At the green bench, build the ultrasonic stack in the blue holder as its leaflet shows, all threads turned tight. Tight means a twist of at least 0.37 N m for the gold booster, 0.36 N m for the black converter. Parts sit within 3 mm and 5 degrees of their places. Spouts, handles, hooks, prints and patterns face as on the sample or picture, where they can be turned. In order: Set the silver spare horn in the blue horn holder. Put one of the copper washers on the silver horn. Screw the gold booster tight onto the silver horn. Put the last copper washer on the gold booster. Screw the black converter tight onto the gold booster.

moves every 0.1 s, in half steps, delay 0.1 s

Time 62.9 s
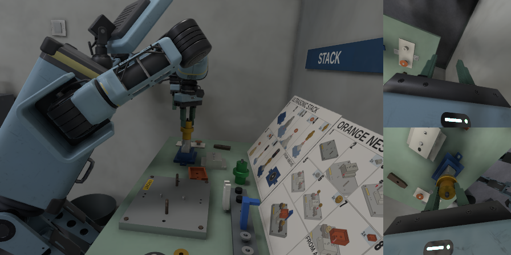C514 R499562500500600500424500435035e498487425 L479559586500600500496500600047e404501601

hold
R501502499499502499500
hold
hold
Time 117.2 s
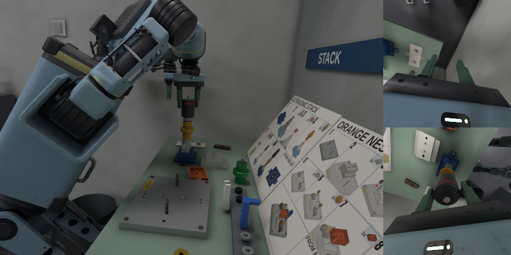C514 R499543500500600500414500449064e488474425 L472545582500600500496500600048e398498602

R499498501500406500500e575580485
R504500498500392500500
R503500500500392500500
R499500501500390500500
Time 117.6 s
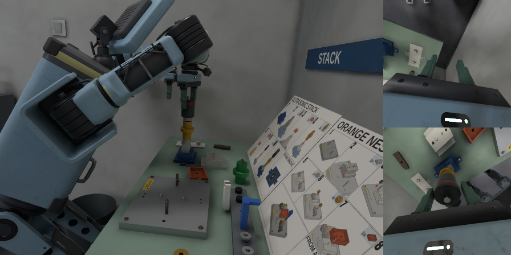C514 R499543500500600500454500411064e498486423 L472546582499600500496500600048e398499602

R499500499500390500500
R500500500500392500500
R500500500500392500500
R500500500501392499500
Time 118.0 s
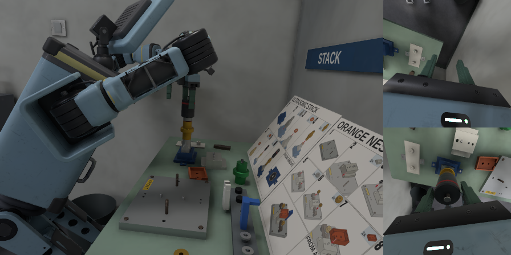C514 R499543500499600500544500410064e503493423 L472545582500600500496500600048e398499602

R500500500501394499500e507512501
R500500500499392499500
R500500500499392499500
R499502501500392500500
